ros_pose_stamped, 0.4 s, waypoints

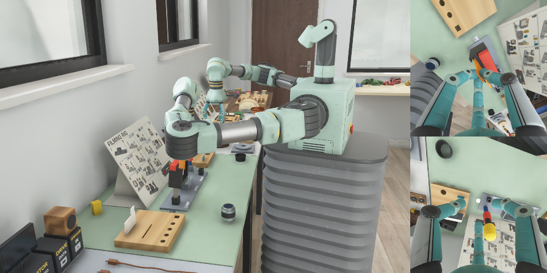R 511 -163 252, 0 0 -100, 0 100 0, 55, tips 0 -35 146, 31 18 147, -31 18 146. L 464 227 228, 15 -3 -99, 95 27 14, 0, tips 0 10 146, 5 -4 146, -5 -4 145. Base. Camera -171 1250 670, 44 -84 -30, -89 -46 -2
right_pose: {position: {x: 0.5109, y: -0.1627, z: 0.2523}, orientation: {x: 0.001, y: -1.000, z: 0.000, w: 0.001}}
right_gripper: {position: 0.0554}
right_thumb: {thumb_x: 0.0000, thumb_y: -0.0355, thumb_z: 0.1464}
right_index: {index_x: 0.0309, index_y: 0.0181, index_z: 0.1466}
right_middle: {middle_x: -0.0310, middle_y: 0.0179, middle_z: 0.1463}
left_pose: {position: {x: 0.4644, y: 0.2269, z: 0.2281}, orientation: {x: 0.604, y: 0.793, z: 0.036, w: 0.068}}
left_gripper: {position: 0.0000}
left_thumb: {thumb_x: 0.0000, thumb_y: 0.0097, thumb_z: 0.1464}
left_index: {index_x: 0.0054, index_y: -0.0037, index_z: 0.1457}
left_middle: {middle_x: -0.0054, middle_y: -0.0039, middle_z: 0.1455}
base: {forward: 0.0000, left: 0.0000, turn_left: 0.000}

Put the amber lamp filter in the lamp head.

right_pose: {position: {x: 0.5107, y: -0.1626, z: 0.2524}, orientation: {x: 0.001, y: -1.000, z: 0.000, w: 0.001}}
right_gripper: {position: 0.0558}
right_thumb: {thumb_x: 0.0000, thumb_y: -0.0354, thumb_z: 0.1464}
right_index: {index_x: 0.0311, index_y: 0.0183, index_z: 0.1465}
right_middle: {middle_x: -0.0314, middle_y: 0.0182, middle_z: 0.1463}
left_pose: {position: {x: 0.4662, y: 0.2276, z: 0.2037}, orientation: {x: 0.604, y: 0.793, z: 0.036, w: 0.068}}
left_gripper: {position: 0.0073}
left_thumb: {thumb_x: 0.0000, thumb_y: -0.0066, thumb_z: 0.1369}
left_index: {index_x: -0.0128, index_y: 0.0078, index_z: 0.1317}
left_middle: {middle_x: 0.0124, middle_y: 0.0073, middle_z: 0.1321}
